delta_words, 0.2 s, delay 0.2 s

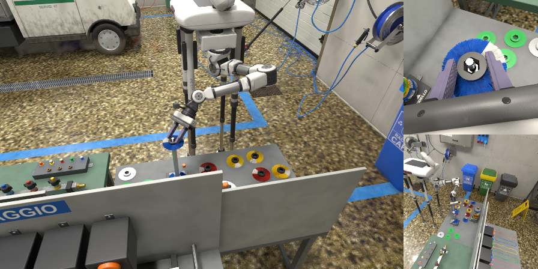R -145 754 864, -52 61 -59, -75 1 66, 42. Base. Camera 1079, -1 65 76, 100 2 0

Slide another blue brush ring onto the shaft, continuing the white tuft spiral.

R down 72 tipaway 0 close 10 B500500500
